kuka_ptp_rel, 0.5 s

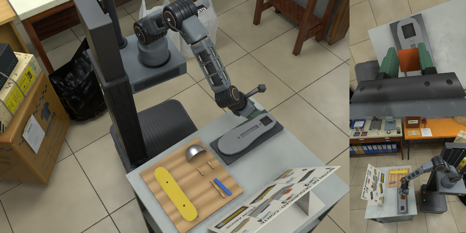R joints 79 40 94 57 49 60, 280 -498 168, 66 -6 -75, -1 -100 6, 39. Torso joints 518. Base. Camera -309 -1135 1301, 21 54 -81, 90 -43 -5

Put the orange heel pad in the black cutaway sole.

PTP_REL {A1 -7.72, A2 12.51, A3 -12.49, A4 -3.17, A5 2.16, A6 2.48}
GRIP(28.0)
